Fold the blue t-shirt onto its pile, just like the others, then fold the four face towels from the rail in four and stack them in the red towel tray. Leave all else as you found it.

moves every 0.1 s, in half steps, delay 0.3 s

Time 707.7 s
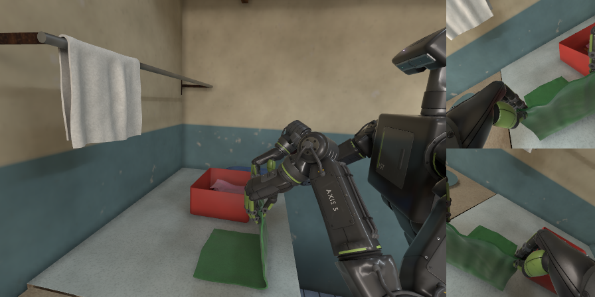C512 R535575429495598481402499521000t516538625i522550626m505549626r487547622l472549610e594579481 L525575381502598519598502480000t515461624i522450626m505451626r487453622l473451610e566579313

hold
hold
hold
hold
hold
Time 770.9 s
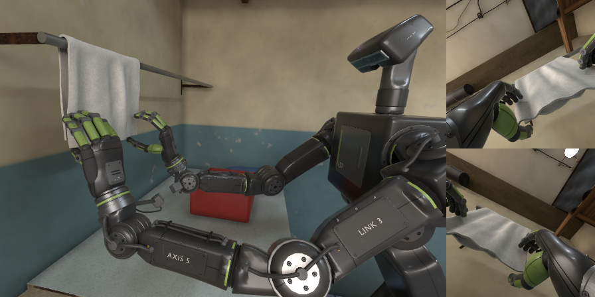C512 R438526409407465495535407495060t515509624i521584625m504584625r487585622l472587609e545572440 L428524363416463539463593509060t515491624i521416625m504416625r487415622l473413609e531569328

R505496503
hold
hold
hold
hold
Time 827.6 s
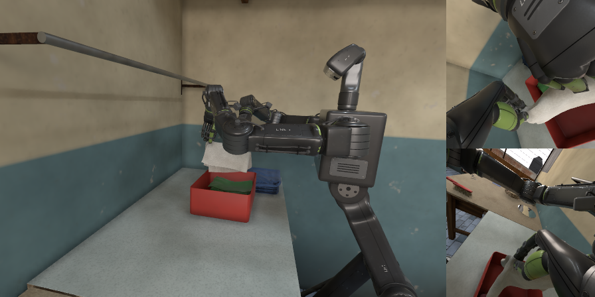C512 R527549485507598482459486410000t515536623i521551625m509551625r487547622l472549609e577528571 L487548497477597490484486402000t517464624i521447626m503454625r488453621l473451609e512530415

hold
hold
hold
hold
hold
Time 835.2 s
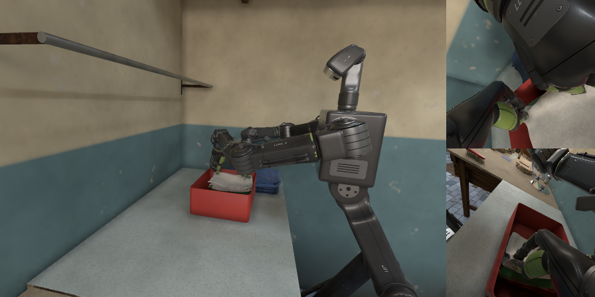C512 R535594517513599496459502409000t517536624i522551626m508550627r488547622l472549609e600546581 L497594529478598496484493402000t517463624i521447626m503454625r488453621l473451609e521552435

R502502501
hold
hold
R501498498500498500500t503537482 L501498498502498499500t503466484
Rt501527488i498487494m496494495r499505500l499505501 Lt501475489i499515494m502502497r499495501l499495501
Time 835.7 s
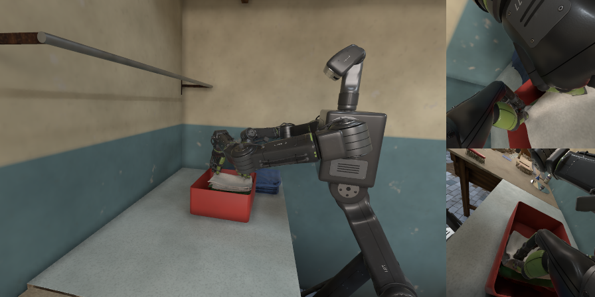C512 R535595518514599496458502409000t517536624i522551626m508550627r488547622l472549609e601546581 L497595530478598496484493402000t517463624i521447626m503454625r488453621l473451609e522552437

Rt499506497i499505500m497506498r500513500l499511501 Lt499495497i500499498m501489500r499490501l498489501
Rt498490500i499514500m498517500r499520500l499517501 Lt498510500i500487499m500480501r499482501l499483500
Rt498487501i499516500m499514500r500516500l501517500 Lt497513501i499486499m501484500r500487500l501484499
Rt499485501i499514499m499513500l501510499 Lt498514501i499487498m501486500r501492499l501490499
Rt500494500i500506499m499505499l501505499 Lt499506500i500494499m501494499r501494500l501495500
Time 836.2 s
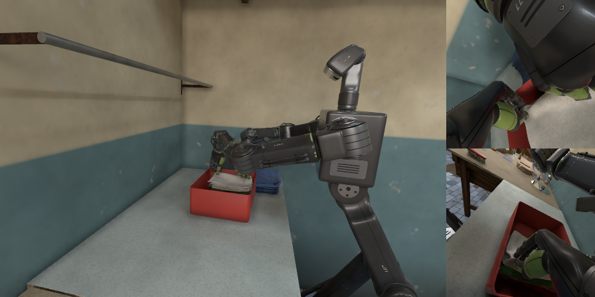C512 R535596518514599496459502409005t516537623i521557626m505558625r487559622l471560610e600546581 L496596530479598497485493401007t516464623i521441626m503443625r487442622l471440610e522552437

Rt500499500m500502500r501501500 Lt500501500i500499500m500498500
Ri500499500 Li500502501r500497500
Rm500499500
hold
hold
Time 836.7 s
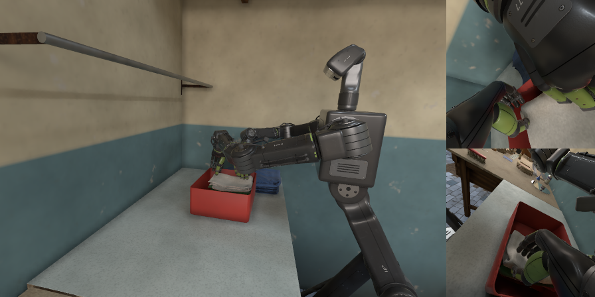C512 R535596518514599496459502409029t515525624i521569625m504569625r488568622l472571609e600546581 L496596530479598497484493401030t515476624i521430625m504431625r487431622l472430610e522552437

hold
R502488499 L501488498
R502478499 L504476499
R502466499501500502500 L504464499501502502500
R503456497 L503454497499502502500e493464504
R504446493497502503500 L502446491494500502500e488450503
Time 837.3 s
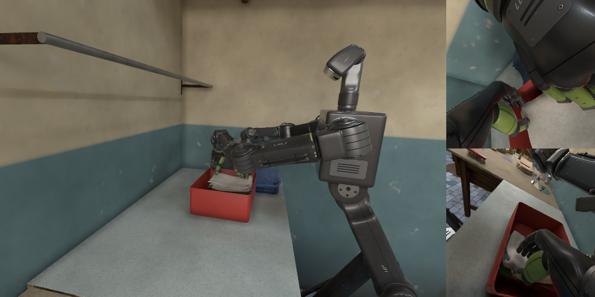C512 R535593518514599496459502409029t515525625i521568625m504568625r488568622l472571609e601545581 L497594531479598497484493401029t515475624i521432626m504432625r487431621l472430610e522551437

R505444486491502505500 L503444487492500500500e491450505
R505446480489500505500 L505446480492500500500e492462502
R503448474489500505500 L505448474492500502500
R501454467491500505500 L501454467492500502500
R500460463491500505500 L500460463492500500500
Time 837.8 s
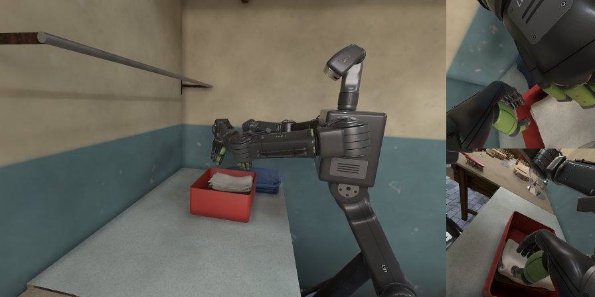C512 R536579516510599489459494409028t515525625i521568625m504568625r488568622l472571609e602541583 L497579528477597491484487402029t515475624i521432626m504432625r487431621l472430610e519541437

R499466459490500503500 L499464459492500500500
R499472459490500503500 L499470459492500502500
R499478465493498504500 L499478465494500502500
R500486475495500503500e491496496 L499486473
R500492485 L500492485
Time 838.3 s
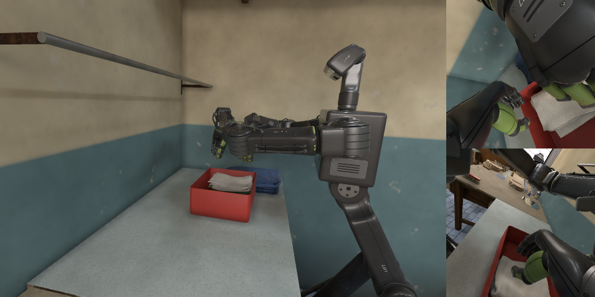C512 R535570506507598482459486410028t515525625i521568625m504568625r488568622l472571609e599541582 L497570519476596485484481403029t515475624i521432626m504432625r487431621l472430610e516535431

hold
hold
hold
R501500496500504500500t500499500i500501500m500501500r500501500l500501500 L502498485501496498500t500504500i500496500m500496500r500496500l500496500
R500500492500508500500 L502498470503490495500
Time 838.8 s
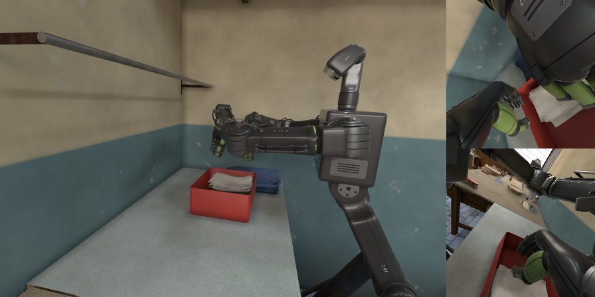C512 R535569503505598479459483410028t515525625i521568625m504568625r488568622l472571609e598540582 L497568515476596484484480403029t515475624i521432626m504432625r487431621l472430610e515534429

R499500488502514499500 L501498456506484492500t500503500
R498502486502518499500r500501500 L503498448510480491500
R495504483502522499500 L503500441513476488500
R493504483502524499500 L504502437513472486500
R491504482502524499500 L504504437513472486500
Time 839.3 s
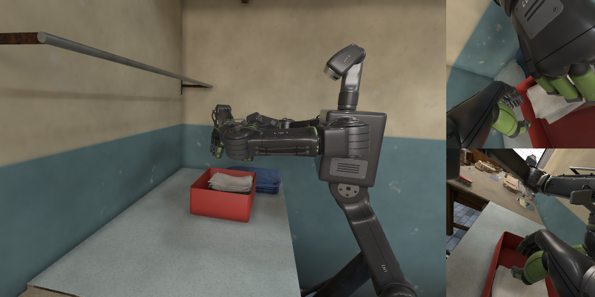C512 R535569502503598479451484415030t515524625i521569625m504569625r488569622l472572609e598539582 L497569508482597486494485401036t515479624i521428626m504428625r487427622l472426610e513537419

R491506482500524500500 L504504439513472486500
R489508480500524500500 L507506440511472487500e506514428
R488508478502524499500 L507506442511472487500e510514429
R486508479502526499500 L505506443513472486500
R486508479502526501500 L506506445513472488500
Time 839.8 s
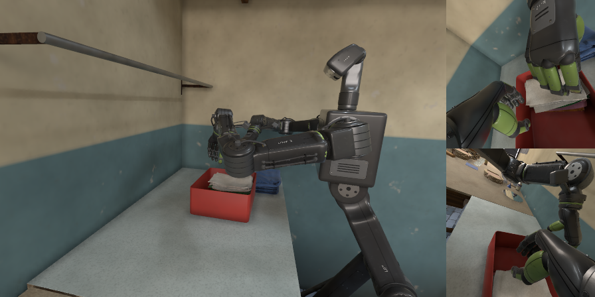C512 R532571497499598480432485428030t515524625i521569625m504569625r488570622l472572609e597539581 L499570492497600496519497402036t515479624i521428626m504428625r487427622l472426610e513544398

R486510479504524499500 L506508447514472490500
R484510477504524499500 L507510450514472492500
R477510477502526499500 L508512452515472496500
R475510478502526499500e460508474 L510512452516472498500
R471512477502526499500e457506470 L510516454515472496500
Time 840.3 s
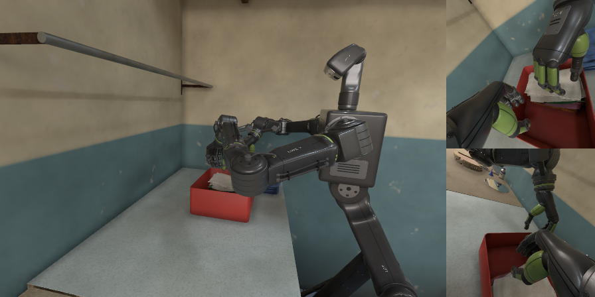C512 R527574492496598483417487446030t515524625i521569625m504569625r488570622l472572609e590540578 L501573478507599510545506411036t515479624i521428626m504428625r487427622l472426610e519549379

R467514476502526501500 L511516456517470495500
R463514477504526499500 L511518458518470497500
R463514477504526499500 L512520460516472498500
R465514478502524499500 L511520464514474498500
R468514480502520499500 L511516470512478499500
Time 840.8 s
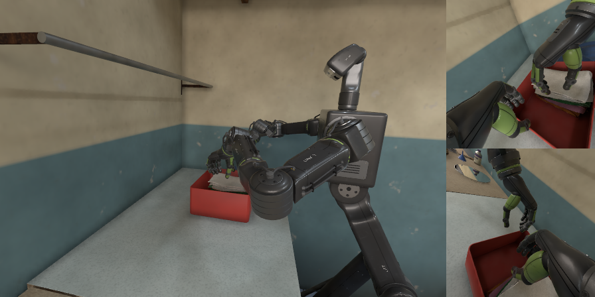C512 R517578485493599486406489467030t515524625i521569625m504569625r488570622l472572609e578543569 L503577466504596528568518429036t515479624i521428626m504428625r487427622l472426610e530553361

R473510484502516501500 L511512478510482497500
R481506491502512501500 L508508485508486498500
R493502498 L504504493
R500500500
hold
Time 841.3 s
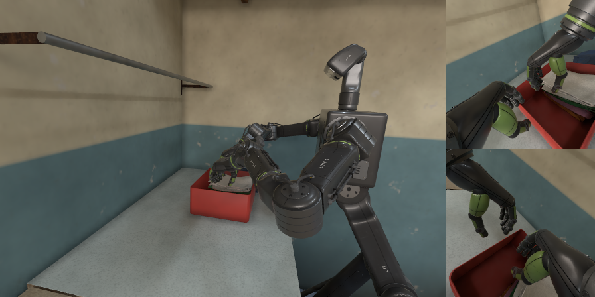C512 R509582481491599490402490484030t515524625i521569625m504569625r488570622l472572609e569545560 L505581458499592539580524445036t515479624i521428626m504428625r487427622l472426610e539555352

hold
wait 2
R505498503 L503498503
hold
R503498503
hold
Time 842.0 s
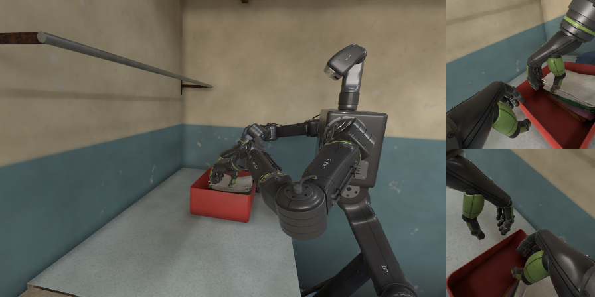C512 R508582480491599490402490485030t515524625i521569625m504569625r488570622l472572609e569546559 L505582458499592539581524446036t515479624i521428626m504428625r487427622l472426610e540555352

hold
B496498498
B486493493
B472486487
B461480483
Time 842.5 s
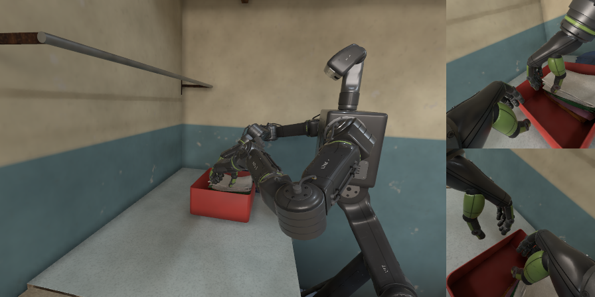C512 R509582481491599490402490485030t515524625i521569625m504569625r488570622l472572609e570546560 L505582459499592539581524446036t515479624i521428626m504428625r487427622l472426610e540555352

B456478481
L511496503 B459480482
R496500499 B468485486
R487504497499500498500 B483492492
hold
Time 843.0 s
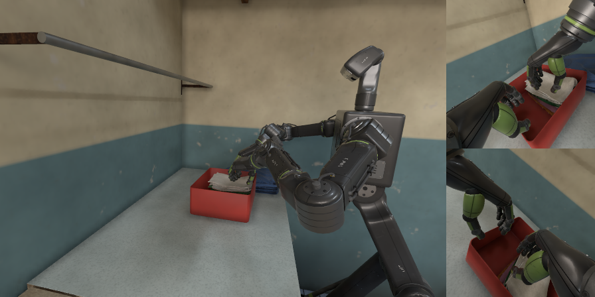C512 R537581491489599491401489492030t515524625i521569625m504569625r488570622l472572609e598546565 L532581469501592539576524440036t515479624i521428626m504428625r487427622l472426610e555555359

hold
hold
hold
hold
hold
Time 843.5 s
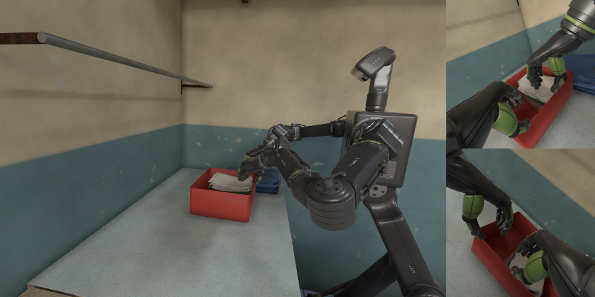C512 R536583492491599490401490492030t515524625i521569625m504569625r488570622l472572609e604546566 L531583470503592539576523440036t515479624i521428626m504428625r487427622l472426610e559555361

hold
hold
hold
hold
R504502501 L504502501
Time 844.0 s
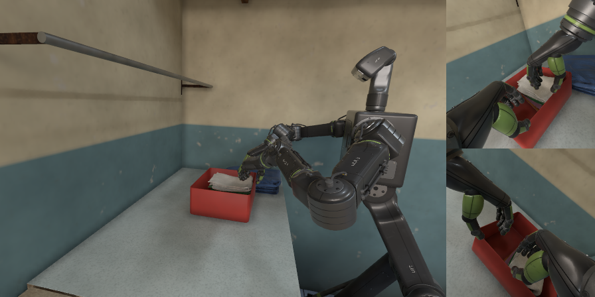C512 R538582492490599491401490492030t515524625i521569625m504569625r488570622l472572609e604546566 L533582470502592539576524440036t515479624i521428626m504428625r487427622l472426610e559555361

R506508500 L506508500
R504518501 L504520501
R502526501 L502530501
R502534501 L502538501
R502538499 L503540503
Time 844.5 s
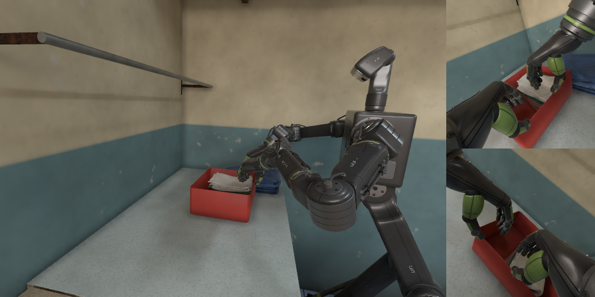C512 R538584492490599491401490492030t515524625i521569625m504569625r488570622l472572609e605547566 L533584470502592539576524440036t515479624i521428626m504428625r487427622l472426610e559556361

R502536499 L502538501
R504532499 L504534501
R504524501 L504524501
R502516501 L502518501500498500500
L502508501
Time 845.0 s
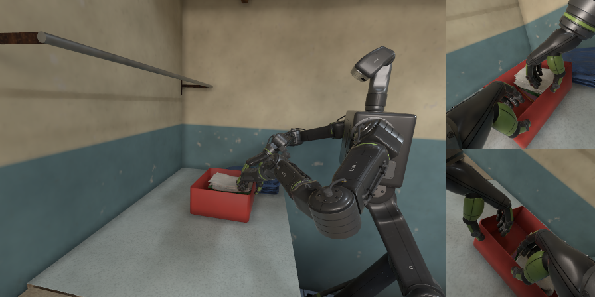C512 R538594491490599490401490492030t515524625i521569625m504569625r488570622l472572609e606553565 L533595470502592539576524440036t515479624i521428626m504428625r487427622l472426610e562561361

R502502501
hold
R504498501
Rt500506500i500496500m500495500r500494500l500495500 Lt500494500i500506500m500505500r500505500l500504500
R504498501500502500500 L502498501502500501500
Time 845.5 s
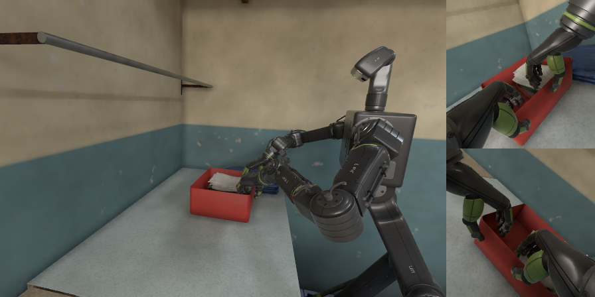C512 R538597491490599490401490492030t515524625i521569625m504569625r488570622l472572609e607554565 L533598470502592539577524440036t515479624i521428626m504428625r487427622l472426610e563562361

R504500501t500506500i500495500m500495500r500494500l500495500 L502500501i500506500m500505500r500505500l500504500
Rt500505500i500495500m500495500r500494500l500494500 Lt500496500i500506500m500505500r500505500l500505500
R502500501t500504500i500495500m500495500r500494500l500494500 Lt500496500i500506500m500505500r500505500l500505500
Rt500505500i500495500m500495500r500494500l500494500 Lt500496500i500506500m500505500r500505500l500506500
Rt500505500i500495500m500495500r500494500l500494500 Lt500496500i500506500m500505500r500505500l500506499
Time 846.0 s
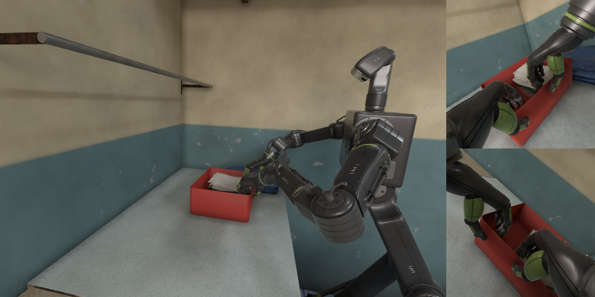C512 R538597491490599491401490493017t515531625i521564625m504563625r488563622l472565610e607555565 L533598470502591540577525441023t515472624i521435626m504434625r487433622l472431610e563562360

Rt500505500i500495500m500495500r500494500l500494500 Lt500496500i500506500m500505500r500505500l500506499
Rt500500499i500495500m500495500r500494500l500494500 Lt500496500i500507500m500505500r500505500l500506500
Rt500499499i500495500m500495500 Lt500496500i500507499m500505500r500505500
Ri500495500m500495500 Lt500496500i500502499m500505500r500505500l501505500
Rt500506499i500499499m500500499r500498499l500497500 Lt500500499m500505500r500505500l501505500
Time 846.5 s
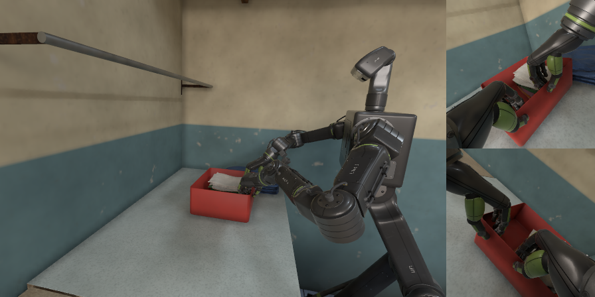C512 R538597492490599491401490493005t515535625i521556626m504555626r488553622l472556610e607555565 L533598470502591540577525441008t515466624i521444626m504442625r487441622l472440609e563562361

Rt501512497i500497498m500500498 Lt500498499i500504499m500500499r500508500l500507500
Rt501518495i500494497m500499498 L504498501t501491497i500508498m500500499r500506500
Rt501519493i499492496m500497498 Lt501484495i499512496m500502498
Rt501519493i499491496
Ri499490496 Lt501485495i499513495
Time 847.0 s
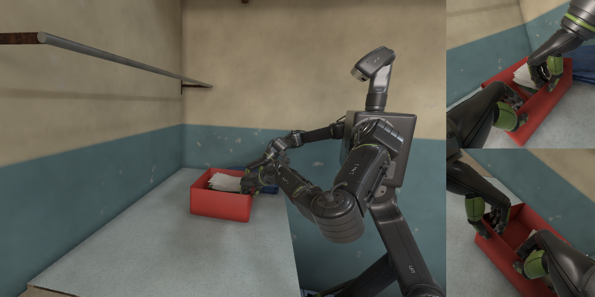C512 R538597492491599491401490493000t516537624i521553625m504552624r488550621l472551610e607555565 L533598470502591540577525441004t515464624i521445626m504446625r487451622l472449610e563562361

Ri499489496m500498500r500499500 Lt501485494i499515494
Lt501483494m500501500
hold
Ri500489495 Li500516494
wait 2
Li497515494
L505498503500502500500 B507502500
Li497516493 B520505500
B532509500
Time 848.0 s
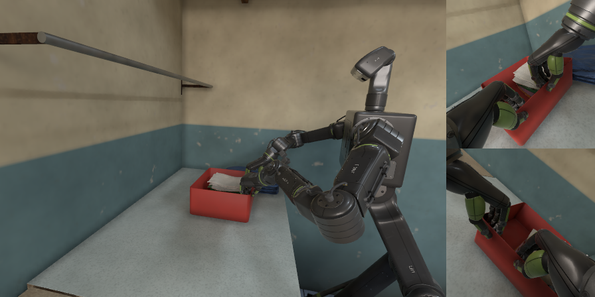C512 R538597492491599491401490494000t515538624i520553625m504550624r488549621l472551610e607555565 L533598470501592540577525441000t517462624i523445627m504450623r487452622l474450609e563563360

Ri500490496m501498498 B540511500
B543511500
B540510500
B532509500
B519506500
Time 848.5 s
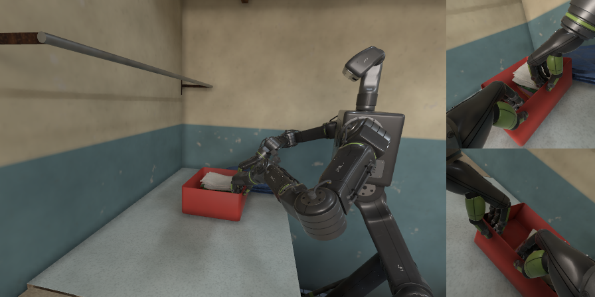C512 R523598494491599491401490494000t516538624i521553625m504550623r488549621l472551610e590555567 L518598473502592540576525440000t516462624i522445626m504450623r487452622l473450609e546562364

hold
hold
hold
hold
hold
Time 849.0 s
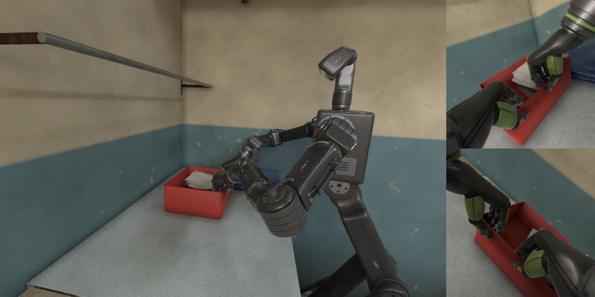C512 R511597496491599491401490494000t516539624i521554625m505550623r488549621l472551610e581555569 L505598474502592540577524441000t516462624i522445626m504450623r487452622l473450609e536562364

hold
hold
hold
R504498501 L504496501
L504498501500500500500t499485494
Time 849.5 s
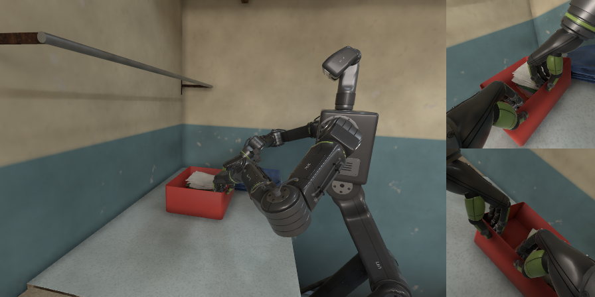C512 R511597496491599491401490494000t516539624i521554625m505550623r488549621l472551610e580555569 L506598474502592540577524441000t516462624i522445626m504450623r487452622l473450609e536562365

hold
R500496500 L501496502
R494494502 L495494503
R485492504 L485492504
R475494507 L475494507
R467496509 L469496508
R461496508 L463496510
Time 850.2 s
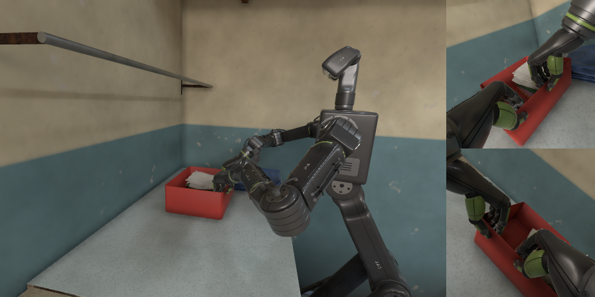C512 R510597496491599491401490493000t516539624i521554625m505550623r488549621l472551610e580554568 L505598474502592540577524441000t516462624i522445626m504450623r487452622l473450609e536562365

R459496509t501516494i499490496m500497499 L459496509
R458496511 L459496511
R458496511 L459496511
R458496511t500514495i499491497 L459496511
R459496511e482486486 L460496513
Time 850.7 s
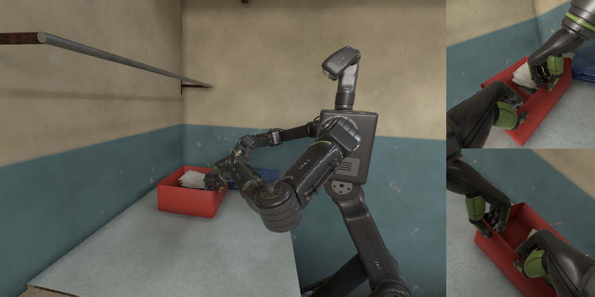C512 R500597498491599490401490493000t516539624i521554625m505550623r488549621l472551610e576553565 L494598476502592540577524441000t516462624i522445626m504450623r487452622l473450609e532562369

R460496513t500511496i499493497m500498499 L460496513
R458496513t500513495i499492496 L460496513
R458496513i499493497 L460496513
R460496513t500513496 L462496512
R464496512 L466496511
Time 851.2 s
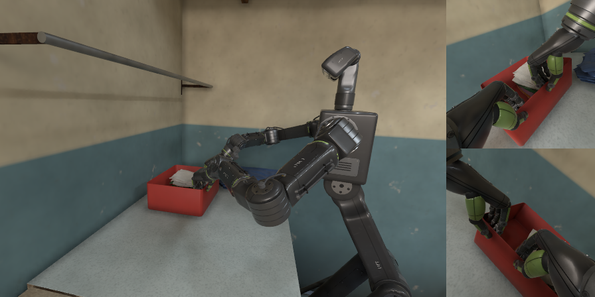C512 R488597501491599491401490493000t516538624i521554625m505550623r488549621l472551610e572551561 L482598480502592540577524441000t516462624i522445626m504450623r487452622l473450609e527562375

R470496512t500512496 L472496510
R478496510 L479496508
R486496508 L488496507e491492513
R495496503 L495496503
Rt500513495
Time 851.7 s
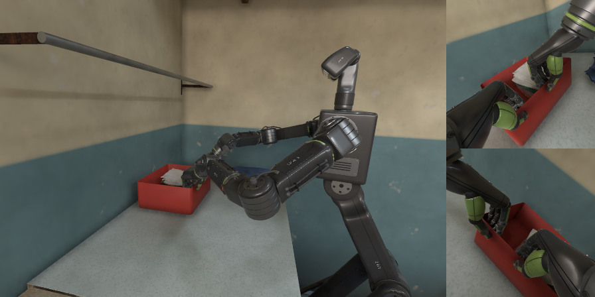C512 R477597504491599490401490493000t516538624i520554625m504550623r488549621l472551610e568550556 L471598482502592540577524441000t516462624i522445626m504450623r487452622l473450609e524561381

hold
Rt500514495i500492497m500497498
R502496501t501516494i500490496m500496498
Rt501517493 Lt498485494i498517493l501501500
hold
R503496505 L503496505
R504496514 L503498512t499486495l499499500
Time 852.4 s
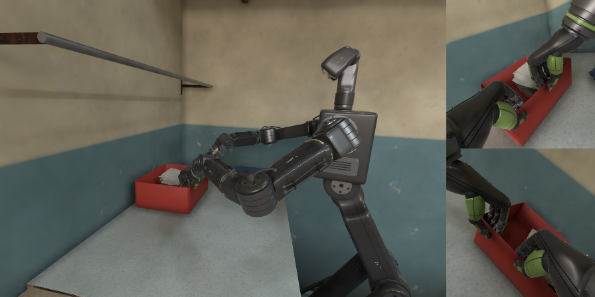C512 R475597504491599491401490493000t516539624i521554625m504550623r488549621l472551610e568549556 L470598483502592540577524441000t516462624i521445626m504450623r487452622l473450609e523560381

R502498524 L504498522
R502498532 L504500530
R502498539 L504500538
R505498542 L505500542
R508494545t500516494m500495497 L508498544
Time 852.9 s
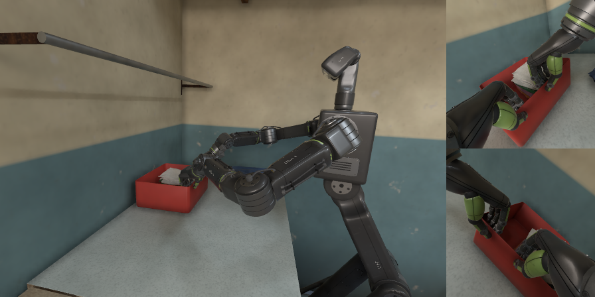C512 R475597509490599491401490493000t516539624i521554625m504550624r488549621l472551610e569549558 L470598487502592540577524441000t515462624i519445626m504450623r487452622l473450609e522562385

R510494545e514492521 L509498543
R509494543e514490521 L509498543
R509494543 L509498543
R511494542 L511498542
R512494544 L511498542
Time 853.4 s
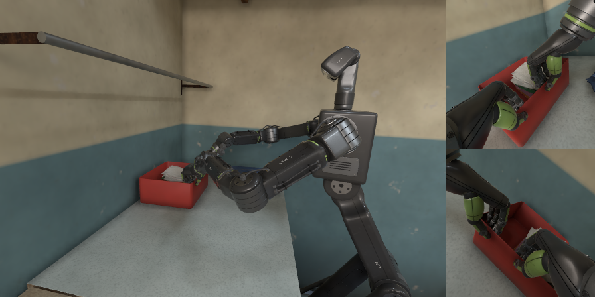C512 R476597520491599491401490493000t516539624i521554625m503550623r488549621l472551610e573548564 L471598499502592540577524441000t515462624i519446626m504450623r487452622l473450609e520565395

R512494544 L511498542
R511494542 L511498541
R509494543 L511498541
R509494543 L511498541t498485494
R512496544 L511498542
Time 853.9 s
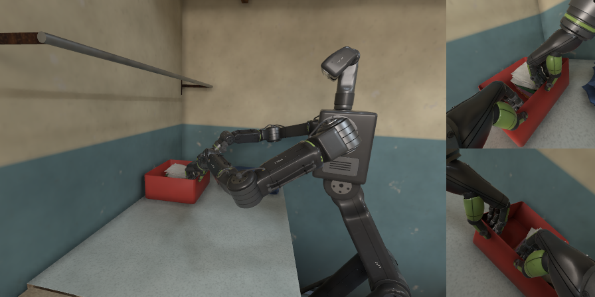C512 R478597533491599490401490493000t516539624i521554625m503550623r488549621l472551610e578548569 L473598512502592540577524441000t515462624i519446626m504450623r487452622l473450609e519567405

R512496544 L511498542
R512494544 L511498541
R511494542 L511496541
R511494542t499516494m501494496e511492511 L511498541t497486495
R513496542e511492511 L511498541
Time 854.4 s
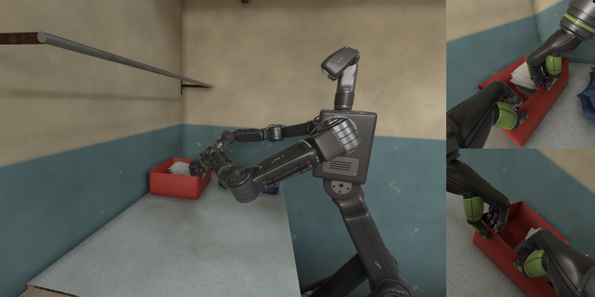C512 R480597544491599490401490493000t516539624i521554625m503550623r488549621l472551610e582548573 L475598523502592540577524441000t515462624i519445626m504450623r487452622l473450609e519568416

R511494542 L511498541
R511494542 L511498541e503492541
R513494542 L513498540e503490543
R513494542 L510498539
R513494542 L511498541
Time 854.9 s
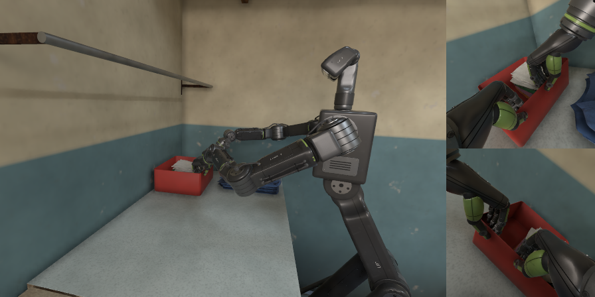C512 R483597557490599490401490493000t516540624i521554625m503550623r488549621l472551610e586547577 L478598536502592540577524441000t515462624i519446626m504450623r487452622l473450609e520567428

R513494542 L511498541
R513494542 L512498538
R513494542 L512498538
R513494542 L512498538
R513494540 L512498538t496486494
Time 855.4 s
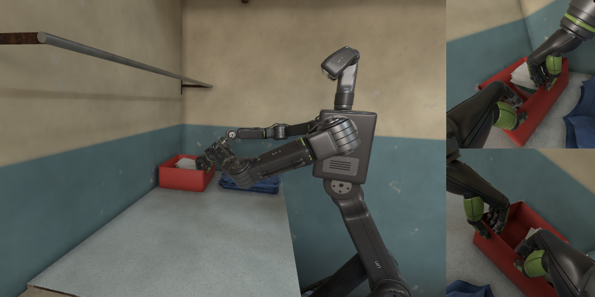C512 R485597568490599490401490493000t516540624i521554625m503550623r488549621l472551610e590547579 L480598547502592540577524441000t515462624i519446626m504450623r487452622l473450609e522565439

R512494538 L512498536e511480542
R512494536 L511498534e506472540
R512494528 L509496527e505472534
R510494520 L509496518e505478526
R505494511 L506496509
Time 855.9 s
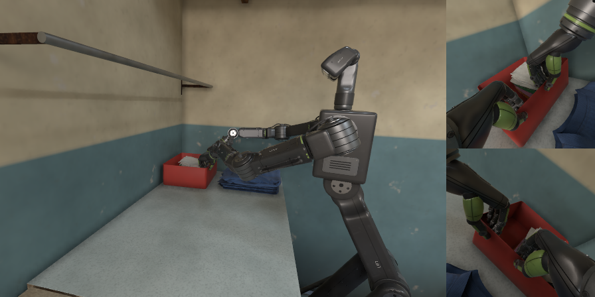C512 R488598579490599490401490493000t516540624i521554625m504550623r488549621l472551610e592547580 L483598558502592540577524441000t515462624i519446626m504450623r487452622l473450609e525561451

hold
hold
R503494495t499515494i499491496 Lt496487495
R503496497t499507497i499495498m501497498 Lt498494498i500508497
R505496497t500499500i500501500m500501500 Lt500501500i500499500e496490501
Rt500498500i500502500m500502500r500503500l500503500 Lt500502500i500498500m500497500r500497500l500497500
